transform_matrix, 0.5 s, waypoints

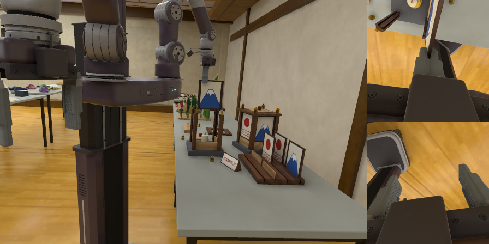R 238 -499 349, 0 0 -100, 0 -100 0, 94. L 148 400 402, 0 1 -100, 49 -87 -1, 4. Base. Camera 570 -701 443, -42 88 -22, 89 44 5
right matrix: 1.000 0.000 -0.001 0.238 0.000 -1.000 0.001 -0.499 -0.001 -0.001 -1.000 0.349; gripper: 0.094
left matrix: 0.874 0.486 -0.001 0.148 0.486 -0.874 0.011 0.400 0.004 -0.010 -1.000 0.402; gripper: 0.004
base: 0.000 0.000 0.000

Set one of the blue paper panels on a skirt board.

left matrix: 0.874 0.487 -0.001 0.147 0.487 -0.874 0.011 0.400 0.005 -0.010 -1.000 0.393; gripper: 0.000
